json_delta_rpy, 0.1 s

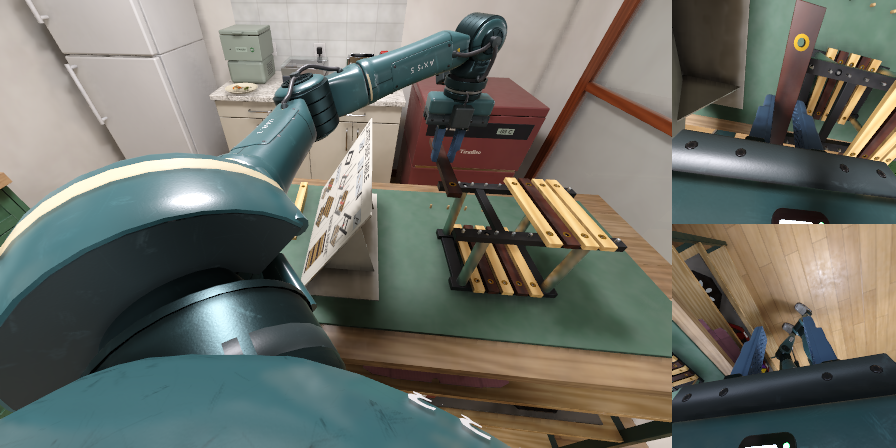R 388 -391 322, 0 1 -100, -73 -68 0, 46. L 547 381 287, -1 0 -100, 78 -63 0, 23. Base. Head 57 43. Camera 74 70 567, 40 62 -68, 84 -54 0

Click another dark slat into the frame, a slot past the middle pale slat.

{"left": {"position": {"x": 15.6, "y": -20.5, "z": -7.3}, "grip": 0.00}}
